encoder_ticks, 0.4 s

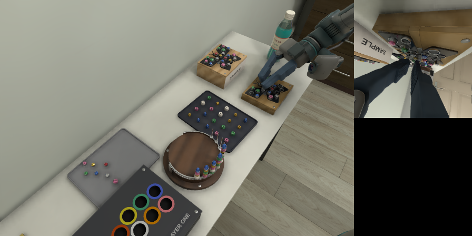R joints 72 69 72 47 84 -148, 374 -462 54, 55 66 -51, -77 64 0, 10. Torso joints 103. Base. Camera 410 145 565, 25 -58 -78, -92 -39 0
2863,2831,2870,2586,3000,368,10,103,0,0,2048

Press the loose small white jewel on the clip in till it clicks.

2863,2820,2878,2583,2998,371,10,103,0,0,2048
